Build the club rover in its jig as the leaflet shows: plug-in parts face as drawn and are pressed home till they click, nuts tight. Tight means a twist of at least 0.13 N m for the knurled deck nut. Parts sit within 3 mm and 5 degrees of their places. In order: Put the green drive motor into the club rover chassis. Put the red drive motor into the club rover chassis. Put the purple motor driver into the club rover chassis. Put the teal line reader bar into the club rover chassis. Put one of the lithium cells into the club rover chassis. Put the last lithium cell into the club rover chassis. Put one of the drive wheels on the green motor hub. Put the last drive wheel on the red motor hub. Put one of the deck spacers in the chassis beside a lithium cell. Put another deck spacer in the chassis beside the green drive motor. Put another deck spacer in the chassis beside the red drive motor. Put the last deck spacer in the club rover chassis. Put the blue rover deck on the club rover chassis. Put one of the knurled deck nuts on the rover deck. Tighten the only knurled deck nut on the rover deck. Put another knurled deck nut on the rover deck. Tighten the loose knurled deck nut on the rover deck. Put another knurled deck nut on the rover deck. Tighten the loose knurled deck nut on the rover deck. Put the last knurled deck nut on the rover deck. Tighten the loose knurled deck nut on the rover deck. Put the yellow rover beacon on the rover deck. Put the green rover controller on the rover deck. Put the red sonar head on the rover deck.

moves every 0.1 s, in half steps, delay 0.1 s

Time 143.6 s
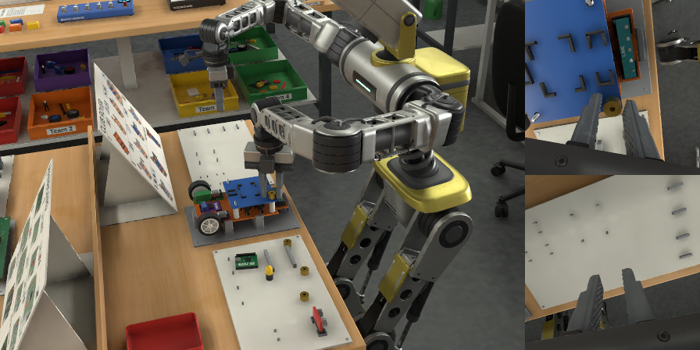C532 R459702667500600500486500599023e503651724 L493718577500600500600500491025e524650513

L500500500500386500500
L500500500500386500500
L500500500500386500500e501486504
L500500500500386500500
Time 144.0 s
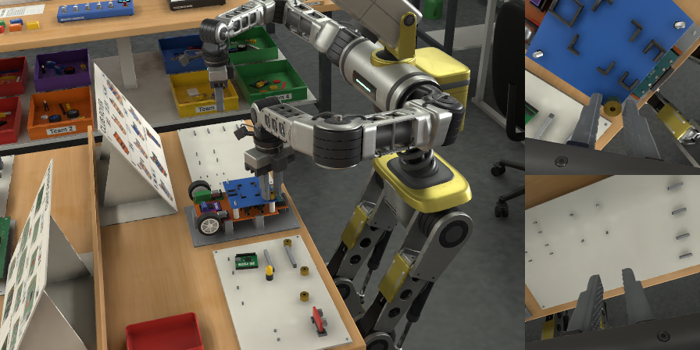C532 R459702667500600500486500599023e503651724 L493718577500600500573500568025e524648514

L500500500500386500500
L500500500500386500500
L500500500500386500500
L500500500498386500500e501480504
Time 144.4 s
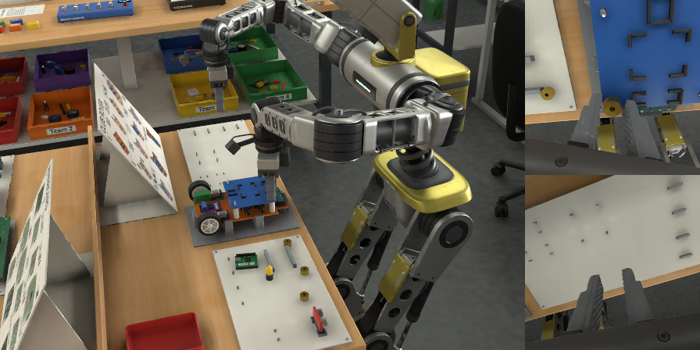C532 R459702667500600500486500599023e503651724 L493718577500600500498500600025e525646514

L500500500498386500500
L500498502500386500500
L502500500500386500500
L500500500500394500500
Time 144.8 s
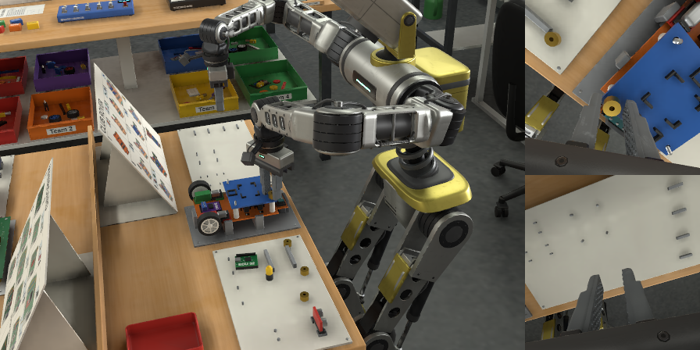C532 R459702667500600500486500599023e503651724 L493718577500600500424500566025e525643516

L500500500500434500500
L500500500500476500500
L500500500500496500500
L500500500500500500488
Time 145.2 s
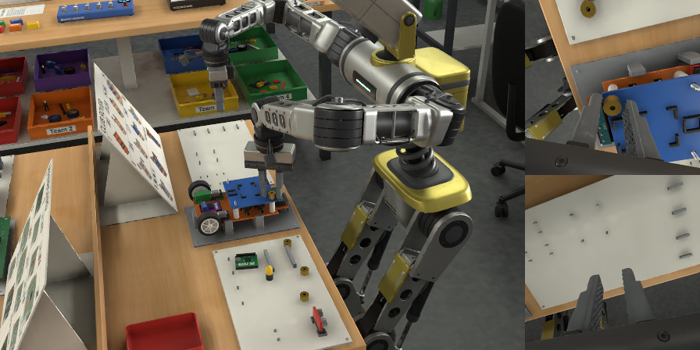C532 R459702667500600500486500599023e503651724 L493718577500600500402500521025e525641516

hold
hold
hold
L500500500500508500494
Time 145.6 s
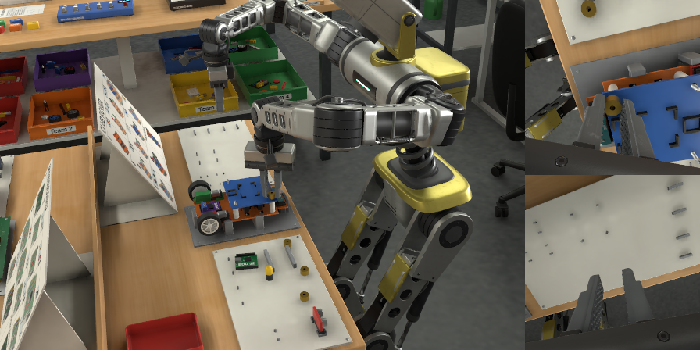C532 R459702667500600500486500599023e503651724 L493718577500600500402500520018e525641516

L500500500500546500500
L500500500500588500500
L500500500500610500500e499510498
L500500500500614500500
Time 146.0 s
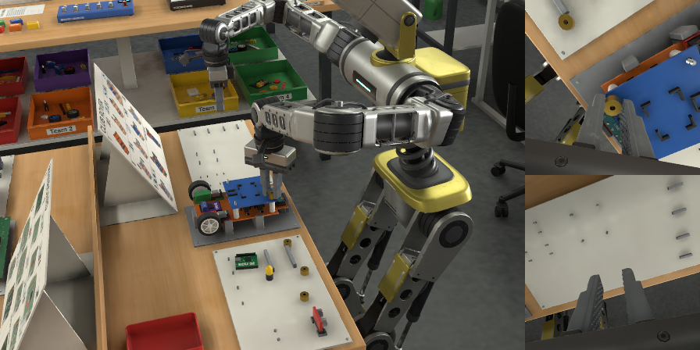C532 R459702667500600500486500599023e503651724 L493718577500600500420500559018e525643515

L500500500500614500500
L500500500500614500500
L500500500500614500500
L498500500500614500500e501506496
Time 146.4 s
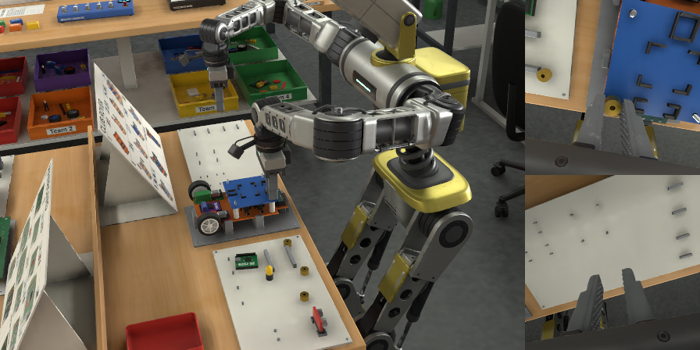C532 R459702667500600500486500599023e503651724 L493718577500600500490500600018e525645514

L498500500500614500500
L500500502500614500500
L500500502500614500500
L500500500500614500500
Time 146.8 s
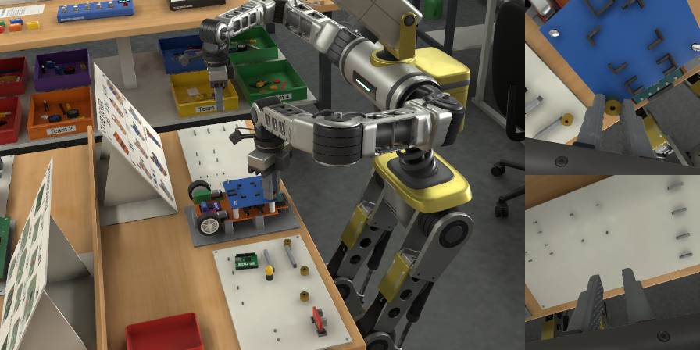C532 R459702667500600500486500599023e503651724 L493718577500600500567500574018e524647514

L500500500500614500500
L500500500500614500500e500504498
L500500500500614500500
L500500500500614500500
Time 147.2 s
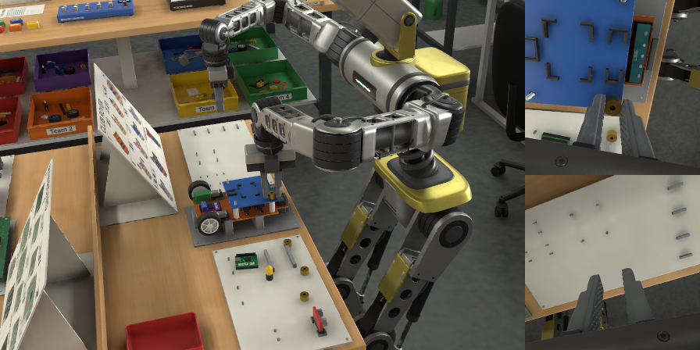C532 R459702667500600500486500599023e503651724 L493718577500600500600500499018e524650513

L500500500500614500500
L500500500500614500500
L500500500500614500500e500502500
L502500500500614500500
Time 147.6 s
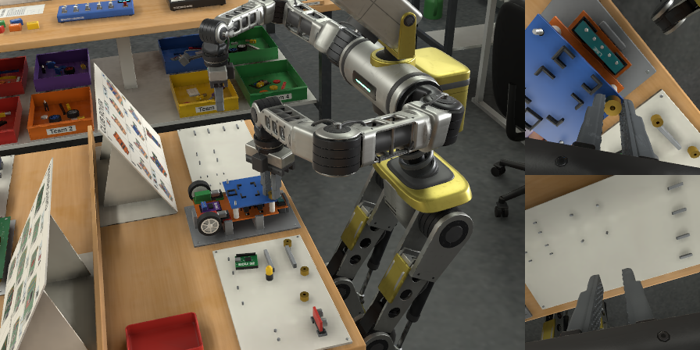C532 R459702667500600500486500599023e503651724 L493718577500600500574500433018e524652513

L502500500500614500500
L502500500500614500500
L500500500500614500500
L500500500500614500500e500504498
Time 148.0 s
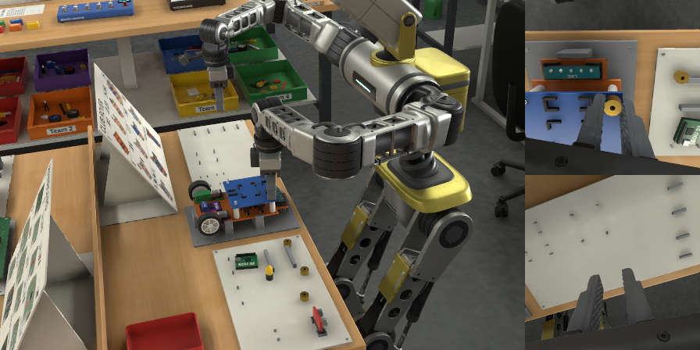C532 R459702667500600500486500599023e503651724 L493718577500600500489500401018e524653513

L500500500498614500500
L500500500498606500500
L500500500500568500500
L500500500500526500500
